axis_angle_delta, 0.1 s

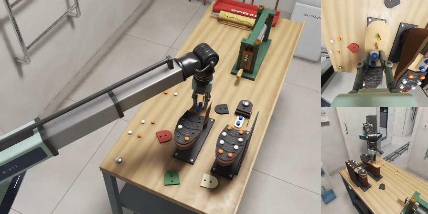R 759 511 195, 1 0 -100, 99 -13 1, 29. Base. Camera 740 -410 1210, -10 65 -75, 99 13 -1

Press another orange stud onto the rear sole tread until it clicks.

position: 0.0 0.0 0.9
base: 0.0 0.0 0.0
